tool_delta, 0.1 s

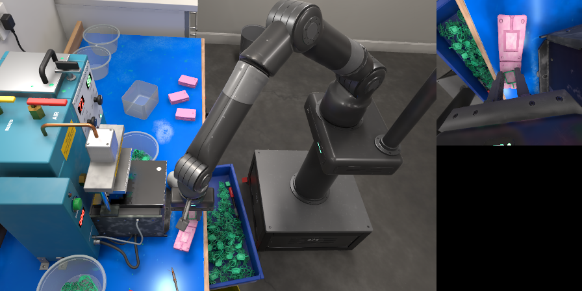R -8 835 410, 0 100 0, -100 0 -4, 25. Camera 856, 6 78 63, 100 -8 0

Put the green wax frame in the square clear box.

R500499493500500500497
